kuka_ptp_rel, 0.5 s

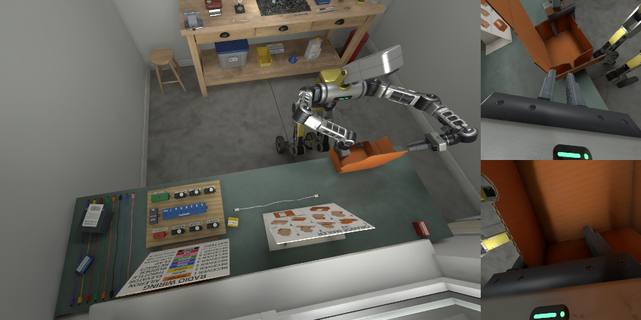R joints 119 29 -116 102 -64 67 -26, 430 -77 875, 2 15 -99, 100 -2 2, 79. L joints 107 45 -88 56 -35 99 -105, 512 225 1050, -11 -78 -61, -80 44 -41, 20. Torso joints 270. Base. Camera 840 -761 1941, -39 5 -92, 14 99 0

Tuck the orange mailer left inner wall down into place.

R: PTP_REL {A1 -0.10, A2 -0.01, A3 -0.08, A4 0.02, A5 -0.10, A6 -0.13, A7 0.01}
R: GRIP(79.6)
L: PTP_REL {A1 1.93, A2 5.81, A3 1.90, A4 12.94, A5 -12.74, A6 0.76, A7 -26.01}
SET_torso({t1 1.0})
